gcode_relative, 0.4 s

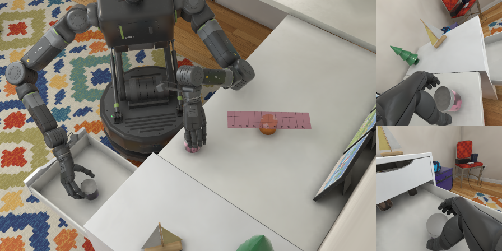R 634 -268 553, 26 62 -74, 94 -32 7, 79, tips 15 0 125, 21 94 126, 4 94 125, -13 94 122, -28 96 107. L 618 146 793, 1 8 -100, -99 11 0, 79, tips 15 1 125, 21 -94 126, 4 -94 126, -12 -94 122, -28 -96 107. Camera 1524 21 2121, -58 7 -81, 14 99 -1

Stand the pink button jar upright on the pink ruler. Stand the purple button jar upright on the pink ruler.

T1 G91 G1 X0.3 Y0.1 Z-18.5 A0.0 B0.0 C0.0 S79.2
T2 G91 G1 X-0.3 Y0.2 Z-21.8 A0.0 B0.0 C0.0 S79.7
